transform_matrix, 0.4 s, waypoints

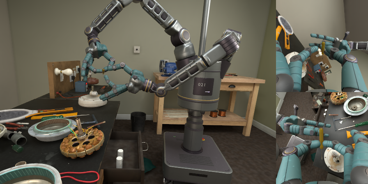R 456 -726 395, 47 43 -77, 41 -88 -24, 7, tips 0 -21 208, 37 125 232, 0 15 211, -37 125 232. L 488 -672 389, 4 -97 26, -40 22 89, 32, tips 0 32 232, 37 -164 206, 0 -29 234, -37 -164 206. Camera 1490 -344 496, -97 -13 -21, -14 99 4
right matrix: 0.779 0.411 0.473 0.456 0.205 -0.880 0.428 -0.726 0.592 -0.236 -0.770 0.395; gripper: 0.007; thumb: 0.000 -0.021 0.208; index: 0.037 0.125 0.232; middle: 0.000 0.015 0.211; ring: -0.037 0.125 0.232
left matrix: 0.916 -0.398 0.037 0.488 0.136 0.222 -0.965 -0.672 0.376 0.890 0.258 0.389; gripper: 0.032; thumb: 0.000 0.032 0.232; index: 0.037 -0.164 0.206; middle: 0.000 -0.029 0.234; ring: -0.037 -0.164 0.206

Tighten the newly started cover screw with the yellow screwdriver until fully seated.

right matrix: 0.779 0.411 0.473 0.456 0.205 -0.880 0.428 -0.727 0.592 -0.236 -0.770 0.395; gripper: 0.000; thumb: 0.000 -0.017 0.206; index: 0.037 0.127 0.230; middle: 0.000 0.009 0.209; ring: -0.037 0.127 0.230
left matrix: 0.913 -0.406 0.045 0.482 0.145 0.219 -0.965 -0.698 0.381 0.887 0.259 0.401; thumb: 0.000 0.031 0.232; middle: 0.000 -0.029 0.235
